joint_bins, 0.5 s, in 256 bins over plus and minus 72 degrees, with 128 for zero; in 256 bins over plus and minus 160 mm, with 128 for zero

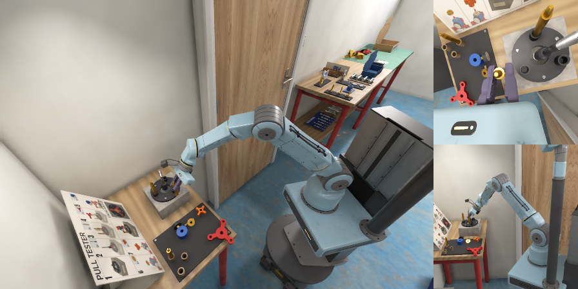R joints 10 45 -16 88 62 47 68, 720 -139 178, 61 29 -74, 42 -91 0, 15. Torso joints 474. Base. Camera 625 420 870, -14 -74 -66, -98 20 -2

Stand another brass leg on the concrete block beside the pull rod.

140 144 120 90 110 149 145 1 128 128 128 128
